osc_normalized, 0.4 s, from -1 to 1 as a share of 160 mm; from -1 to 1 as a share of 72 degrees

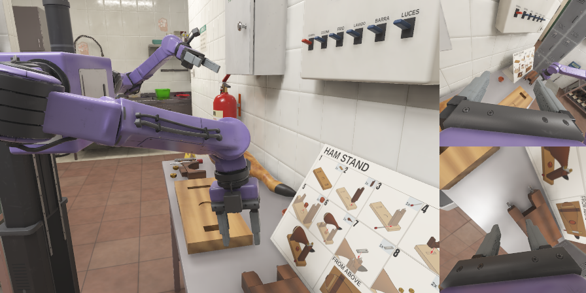R 524 -332 130, 14 -4 -99, 97 -19 14, 54. L 454 220 488, 66 -64 -38, -62 -76 20, 94. Base. Camera 468 -873 469, 2 97 -25, 100 -3 -1

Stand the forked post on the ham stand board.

[0.071, -0.010, -0.164, -0.078, 0.060, 0.190, -0.15, 0.000, 0.000, 0.000, 0.000, 0.000, 0.000, -1.00, 0.000, 0.000, 0.000]
